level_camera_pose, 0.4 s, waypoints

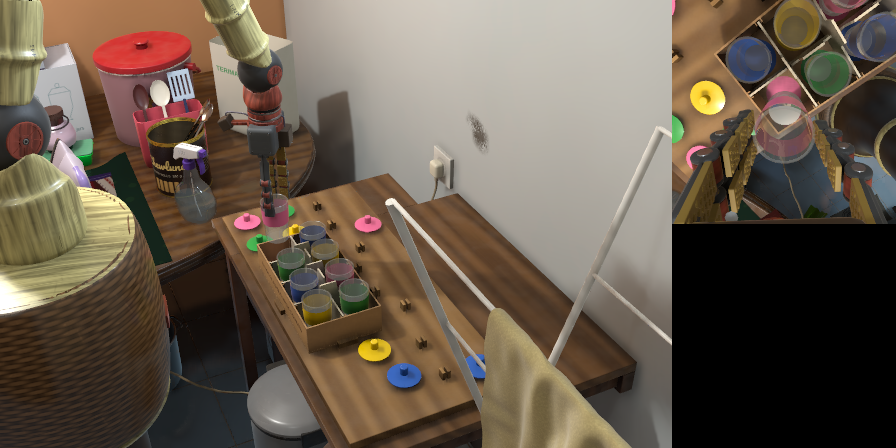R -171 879 1411, 0 100 1, -19 0 -98, 54. Base. Camera 1085, -3 56 83, 100 5 0
R457720603500600501481500402054 B500500500

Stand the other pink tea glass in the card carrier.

R457736603500600502481502402049
